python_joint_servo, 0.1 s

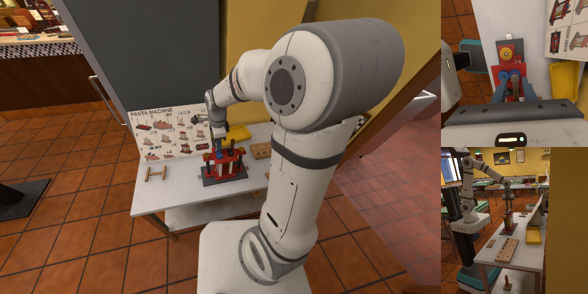R joints -20 10 118 0 53 100, 455 139 231, 0 -1 -100, 99 17 0, 32. Torso joints 532. Base. Camera 2 147 721, 66 -3 -75, -4 -100 0
arm.servo_j([-0.342, 0.166, 2.062, -0.006, 0.916, 1.748])
arm.gripper.move(0.032)
torso.move(0.532)
base.move(0.000, 0.000, 0.000)

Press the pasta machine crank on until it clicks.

arm.servo_j([-0.343, 0.071, 2.032, -0.005, 1.041, 1.740])
arm.gripper.move(0.070)
